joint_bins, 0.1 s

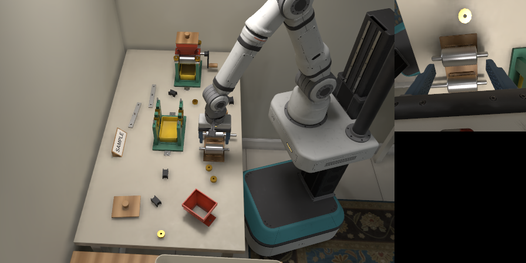R joints -5 21 131 -1 29 -65, 439 18 84, -1 0 -100, 95 -32 -1, 84. Torso joints 482. Base. Camera 711 798 1142, -16 -61 -77, -96 26 -1

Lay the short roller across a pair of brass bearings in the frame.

128 130 129 128 125 128 194 128 128 128 128
